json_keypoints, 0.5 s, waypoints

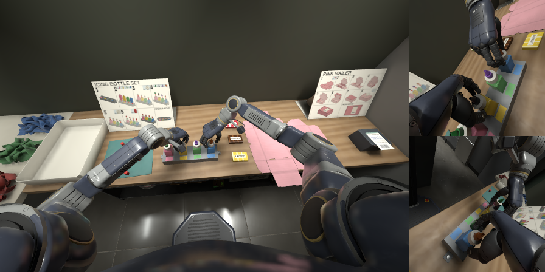R 475 -69 116, -1 -2 -100, -28 96 -1, 41, tips 15 19 124, 24 75 126, 7 75 126, -10 40 64, -22 40 58. L 472 83 117, 0 1 -100, -84 54 0, 42, tips 15 -18 124, 24 -75 125, 6 -75 125, -10 -40 66, -22 -39 59. Base. Camera 106 -5 710, 57 -4 -82, -7 -100 0
{"right": {"points": [476.2, -67.2, 236.0, 483.6, -98.5, 116.4, 466.3, -39.8, 115.6], "thumb": [15.0, 18.9, 124.3], "index": [24.2, 75.2, 125.6], "middle": [6.6, 75.0, 125.5], "ring": [-10.0, 40.3, 64.5], "little": [-21.9, 39.9, 58.4]}, "left": {"points": [472.0, 81.5, 236.6, 446.3, 99.2, 116.7, 498.1, 65.9, 116.5], "thumb": [15.2, -18.3, 124.3], "index": [23.7, -74.5, 125.4], "middle": [6.4, -75.1, 125.1], "ring": [-10.0, -40.1, 65.7], "little": [-21.6, -38.9, 59.2]}, "base": [0.0, 0.0, 0.000]}

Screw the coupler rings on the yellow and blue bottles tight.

{"right": {"points": [475.6, -66.9, 236.2, 502.6, -82.2, 116.3, 448.0, -54.9, 116.1], "thumb": [14.3, 18.2, 124.3], "middle": [6.6, 75.1, 125.5], "ring": [-10.0, 40.3, 65.9], "little": [-20.9, 38.9, 59.3]}, "left": {"points": [473.0, 80.6, 236.3, 442.9, 74.1, 116.2, 502.3, 90.2, 116.3], "thumb": [15.7, -18.7, 124.3], "index": [24.1, -74.3, 125.4], "middle": [6.3, -75.2, 125.1], "little": [-21.2, -39.1, 59.4]}}
